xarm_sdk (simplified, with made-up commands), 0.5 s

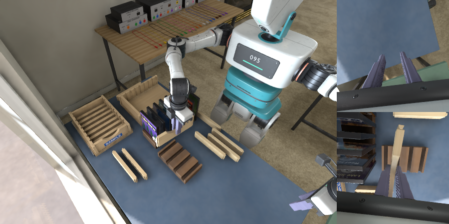R 561 -65 980, 2 0 -100, 11 99 0, 14. L 479 437 1008, -3 -13 -99, -98 22 0, 38. Base. Camera 917 279 1693, -43 -48 -77, -74 68 -1
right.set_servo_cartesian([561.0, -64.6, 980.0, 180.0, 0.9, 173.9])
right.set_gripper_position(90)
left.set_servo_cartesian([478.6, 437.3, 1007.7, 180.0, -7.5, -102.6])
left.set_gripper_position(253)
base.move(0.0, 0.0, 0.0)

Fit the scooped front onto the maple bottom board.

right.set_servo_cartesian([498.8, -152.4, 1016.1, 179.7, 1.0, 154.0])
right.set_gripper_position(1)
left.set_servo_cartesian([478.5, 437.3, 1008.1, 180.0, -7.4, -102.6])
base.move(0.0, 0.1, 0.0)
